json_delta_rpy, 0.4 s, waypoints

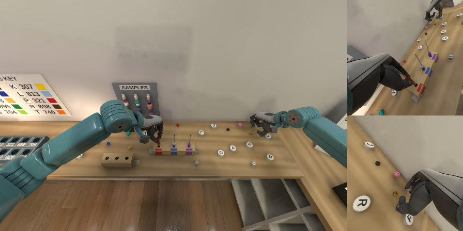R 557 -404 26, 0 0 -100, 98 18 0, 14, tips 17 26 107, 17 67 108, 7 43 74. L 456 64 102, -7 -12 -99, -86 50 0, 0, tips 16 -35 124, 17 -56 126, 6 -45 63. Base. Head 0 45. Camera 135 0 549, 71 0 -71, 0 -100 0

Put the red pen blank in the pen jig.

{"right": {"thumb": {"thumb_x": -0.8, "thumb_y": -0.4, "thumb_z": 0.1}, "index": {"index_x": 0.2, "index_y": -0.1, "index_z": -0.1}, "middle": {"middle_x": 0.0, "middle_y": 0.0, "middle_z": 0.1}}, "left": {"position": {"x": 0.2, "y": -0.1, "z": -10.9}, "thumb": {"thumb_x": 1.8, "thumb_y": -11.1, "thumb_z": -3.4}, "index": {"index_x": 1.4, "index_y": 10.8, "index_z": -4.0}, "middle": {"middle_x": 0.0, "middle_y": 0.0, "middle_z": -0.2}}, "base": {"forward": -0.1, "left": 0.0, "turn_left": 0.0}}
